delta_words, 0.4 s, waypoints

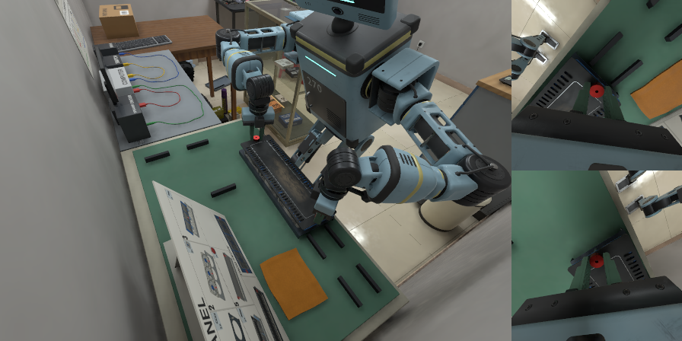R 33 586 698, 0 100 1, 99 0 15, 24. L 219 588 356, 0 100 0, -48 0 -88, 24. Base. Camera 1515, 4 75 67, 100 -5 0

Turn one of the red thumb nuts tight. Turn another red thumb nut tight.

R right 0 cw 6 close 24 L right 0 cw 6 close 24
